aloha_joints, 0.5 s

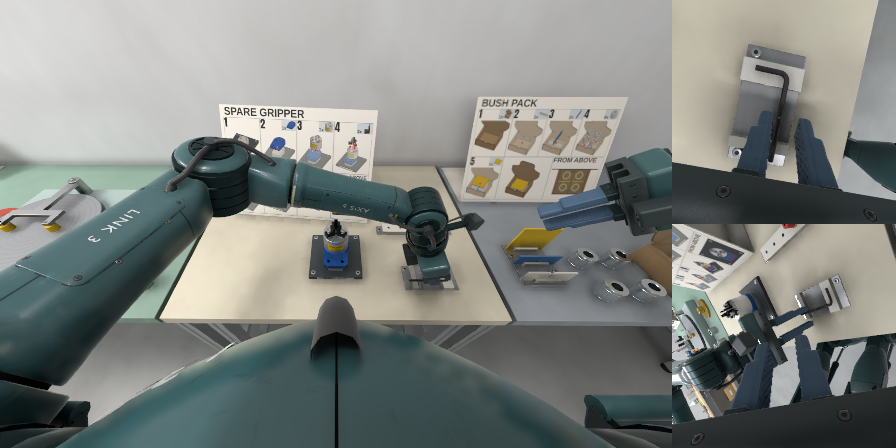R joints 90 99 -84 112 -48 73 -154, 363 -353 1078, 23 67 -71, -22 -67 -71, 22. L joints 86 -10 -103 82 -94 56 2, 357 -211 903, 0 -36 -93, -100 2 -1, 22. Torso joints 419. Base. Head 0 48. Camera 108 0 1345, 67 0 -74, 0 -100 0
[1.495, -0.172, -1.806, 1.433, -1.638, 0.971, 0.039, 0.20, 1.571, 1.731, -1.469, 1.948, -0.844, 1.268, -2.684, 0.20, 0.419, 0.000, 0.000, 0.000, 0.002, 0.838]

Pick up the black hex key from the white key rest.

[1.448, -0.175, -1.844, 1.399, -1.670, 0.934, 0.030, 0.20, 1.571, 1.731, -1.469, 1.948, -0.844, 1.268, -2.684, 0.20, 0.419, 0.000, 0.000, 0.000, 0.003, 0.838]
